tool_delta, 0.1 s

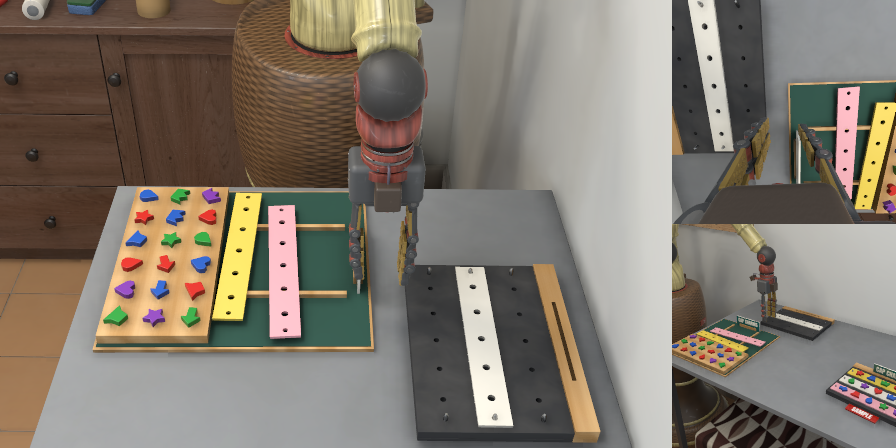R 67 776 852, 0 100 0, -100 0 -2, 47. Base. Camera 871, 0 64 77, 100 -1 0

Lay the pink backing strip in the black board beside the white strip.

R471549499500500499500 B500500500
